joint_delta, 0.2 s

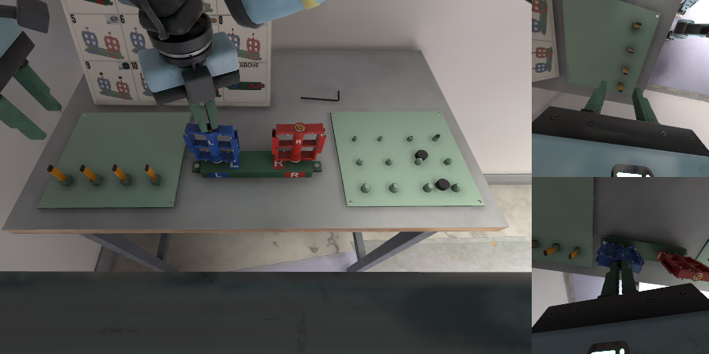R joints 144 -6 -112 78 -58 74 51, 469 94 133, -2 0 -100, 39 -92 -1, 7. L joints 130 64 -88 115 -81 99 -39, 448 324 165, 0 1 -100, -100 0 0, 45. Torso joints 382. Base. Head 0 60. Camera 190 0 441, 50 0 -87, 0 -100 0

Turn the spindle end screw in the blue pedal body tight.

R500500500500500500500515 E500500
